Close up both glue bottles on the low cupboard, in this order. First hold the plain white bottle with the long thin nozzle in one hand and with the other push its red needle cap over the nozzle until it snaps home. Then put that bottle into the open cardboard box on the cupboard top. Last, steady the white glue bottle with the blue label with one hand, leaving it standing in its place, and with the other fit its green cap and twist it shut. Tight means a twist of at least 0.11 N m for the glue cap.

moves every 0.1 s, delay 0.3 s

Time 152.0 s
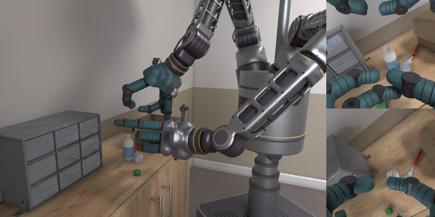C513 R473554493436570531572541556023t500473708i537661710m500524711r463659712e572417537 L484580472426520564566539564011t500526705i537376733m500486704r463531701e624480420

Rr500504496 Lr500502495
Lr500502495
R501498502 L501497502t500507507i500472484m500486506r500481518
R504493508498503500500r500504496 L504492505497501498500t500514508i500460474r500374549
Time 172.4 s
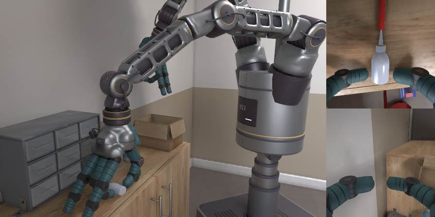C513 R472533586459589523579546461023t500473708i537661710m500524711r463664707e571372606 L466610431499600501555500584047t500539708i537336707m500464711r463336707e551470483

L501502500
L502498501500500500500
hold
hold
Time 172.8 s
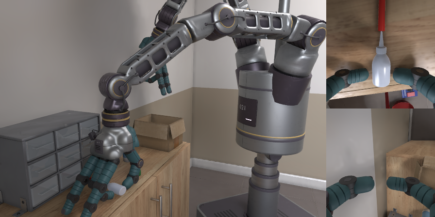C513 R472533586459589523579546461023t500473708i537661710m500524711r463664707e571372606 L465611431499600501557500582046t500539708i537336707m500464710r463336707e551473483

hold
hold
hold
Lt500496500m500504500
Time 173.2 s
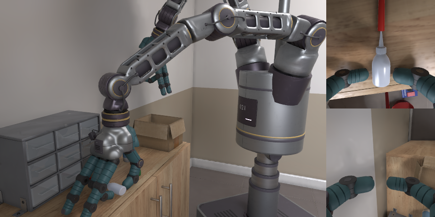C513 R472533586459589523579546461023t500473708i537661710m500524711r463664707e571372606 L465611431499600501557500582047t500539708i537336707m500464710r463336707e551472483

hold
Lt500495500m500504500
Lt500496500m500504500
Lm500504500
Lt500497500m500504500
Lt500497500m500504500
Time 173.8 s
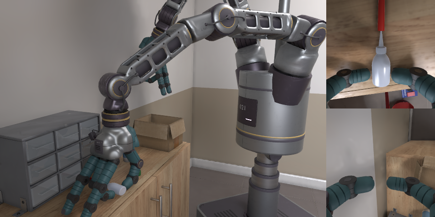C513 R472533586459589523579546461023t500473708i537661710m500524711r463664707e571372606 L465611431499600501557500582040t500535708i537336707m500468710r463336707e551472483

Lt500496500m500504500
Lt500501500i500501501m500501500r500501501
Lt500499499i500509507m500503498r500509507
Li500510508r500510508
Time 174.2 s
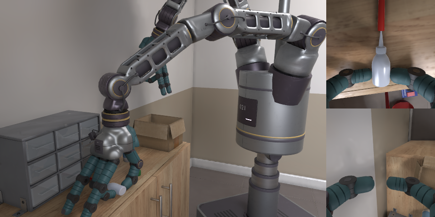C513 R472533586459589523579546461023t500473708i537661710m500524711r463664707e571372606 L465611431499600501557500582033t500533708i537336707m500472710r463336707e551473483

Lt500497498i500510508m500505498r500510508
Lt500497499i500510508r500510508
Li500510507r500510507
Li500510507r500510507
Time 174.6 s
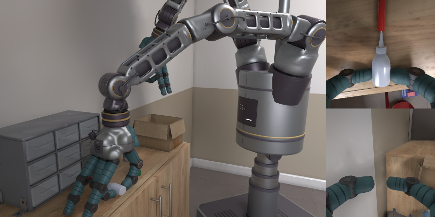C513 R472533586459589523579546461023t500473708i537661710m500524711r463664707e571372606 L465611431499600501557500582032t500532708i537342712m500473710r463342711e551473483

R501499497501499501500 L503498501i500511507r500511507
R500499489503496502500 L506495500i500511507r500511507
R499499480505492503500 L507492499503500500500i500511507r500511507
R499499474507489505500 L508490498504501501500i500511506r500511506
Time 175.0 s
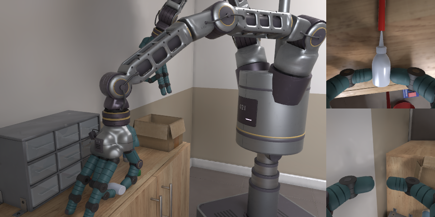C513 R472533586459589523579546461023t500473708i537661710m500524711r463664707e571372606 L465611430498600499556502582031t500532708i537350717m500473710r463349717e551471484

R500500469508488506500 L507489497504501503500i500510506r500510506
R499500465509487507500 L505490498505501506500i500509505r500509505
R498500464509485507500 L503490500505502508500r500506504
R498500464509485507500 L503489500506502509500
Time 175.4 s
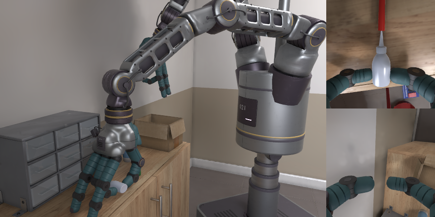C513 R471533579453585524581552472023t500473708i537661710m500524711r463664707e573373598 L467608430497600501557501582031t500532708i537361725m500473710r463359723e552466482

R498500465509485507500 L503487502506502510500
R498500464509485508500e516517454 L504487504507502510500
R498500464509485508500e517518456 L504487508507502511500
R498500464509485507500e515518460 L504487511507503511500
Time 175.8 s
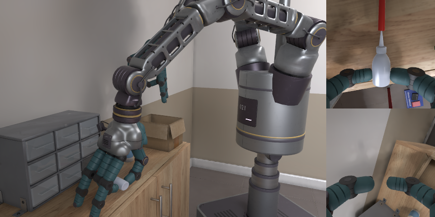C513 R469534564441577524579561497023t500473708i537661710m500524711r463664707e577377581 L468605429486599507559502580031t500532708i537369729m500473710r463368729e557456476

R497500465509485507500e513519464 L503486515507503511500
R497500466508485507500e513519467 L503486518507502511500
R497501466508485507500 L503487520507502511500
R497500466509484507500 L503487521508503511500
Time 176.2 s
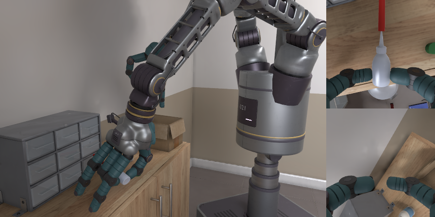C513 R468534547429567521570567522023t500473708i537661710m500524711r463664707e585384564 L468601432471594516562505578031t500532708i537370729m500473710r463369729e567447465

R497500465509484507500 L503487521508503511500
R497500465508484507500 L504488520508503512500
R497500465508485506500 L503488521508503512500
R497500466509485506500 L502490521508503512500
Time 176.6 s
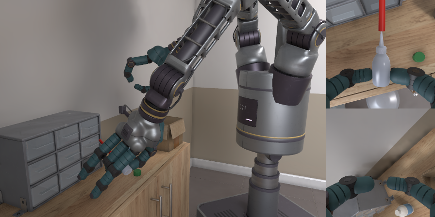C513 R465534532419557513556569546023t500473708i537661710m500524711r463664706e590391551 L469595440457587525564509576031t500532708i537370729m500473710r463369729e579441454

R496500466509485507500 L500491522508503512500
R496500466508484507500 L500493521509503511500
R496500466508484507500e500518484 L499493521509503511500
R496500467508484506500 L499494522508503512500
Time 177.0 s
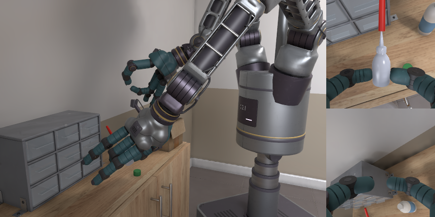C513 R464535516413549502538565566023t500473708i537661710m500524711r463664707e594398542 L469591449445576534565514575031t500532708i537370729m500473710r463369729e592444441

R496500466509485506500 L499495521507503512500
R496499467509485506500 L498496519507502511500
R495502468507486506500 L498497518507502510500
R492509472505489505500 L499497516506502509500
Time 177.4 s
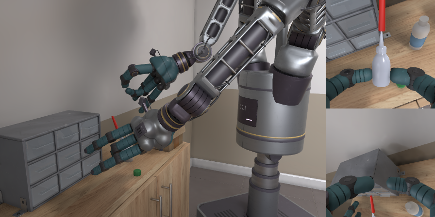C513 R461535500409541488515558580023t500473708i537661710m500524711r463664706e595405536 L468588457436563544566517573031t500532708i537370729m500473710r463369729e603454431

R491514478503492503500 L499497513505502507500
R492515486 L499498510504501505500
R494511494 L499497508503501504500
R498505499
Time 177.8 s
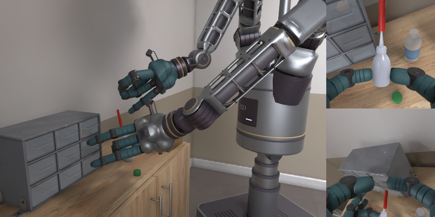C513 R459537486409535476496548588023t500473708i537661710m500524711r463664706e594413531 L467587465429550550566520572031t500532708i537370729m500473710r463369729e611468425

hold
L501498502
R500498502
hold
